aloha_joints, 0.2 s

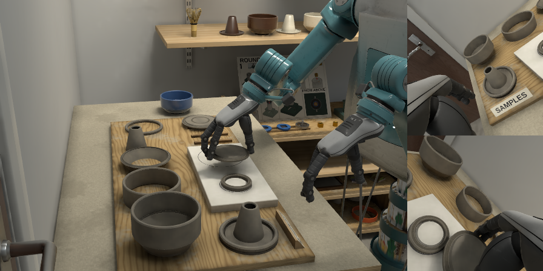R joints 32 27 -40 125 9 -99 51, 458 -156 85, 1 -1 -100, 100 -9 1, 90, tips 15 -5 125, 21 100 126, 4 100 125. L joints 16 -8 -15 140 -14 -115 4, 397 152 138, -5 0 -100, -100 0 5, 96, tips 15 12 123, 21 -106 124, 4 -106 125. Torso joints 304. Camera 917 758 555, -36 -85 -39, -92 39 1
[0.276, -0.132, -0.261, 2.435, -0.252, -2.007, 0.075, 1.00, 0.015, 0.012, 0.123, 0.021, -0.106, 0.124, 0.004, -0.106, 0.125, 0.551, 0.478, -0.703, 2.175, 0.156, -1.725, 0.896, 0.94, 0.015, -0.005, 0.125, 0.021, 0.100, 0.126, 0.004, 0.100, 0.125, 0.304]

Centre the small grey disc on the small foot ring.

[0.276, -0.132, -0.260, 2.436, -0.251, -2.009, 0.075, 1.00, 0.015, 0.012, 0.123, 0.021, -0.106, 0.124, 0.004, -0.106, 0.125, 0.615, 0.359, -0.787, 2.070, 0.103, -1.724, 0.898, 0.79, 0.015, 0.002, 0.126, 0.021, 0.095, 0.127, 0.004, 0.098, 0.125, 0.304]
